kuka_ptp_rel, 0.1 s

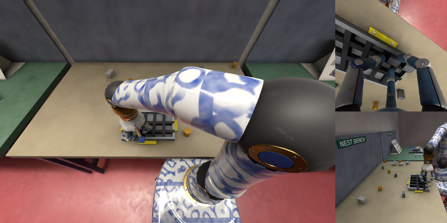R joints -39 0 18 120 -2 58 -32, 250 283 919, 4 1 -100, -1 100 1, 33, tips 0 -24 146, 21 12 146, -21 12 146. Torso joints 403. Base. Head 0 55. Camera 12 151 1416, 57 0 -82, 0 -100 0

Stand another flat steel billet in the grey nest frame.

PTP_REL {A1 0.45, A2 -0.17, A3 -0.47, A4 -0.93, A5 0.09, A6 1.08, A7 -0.99}
GRIP(36.9)
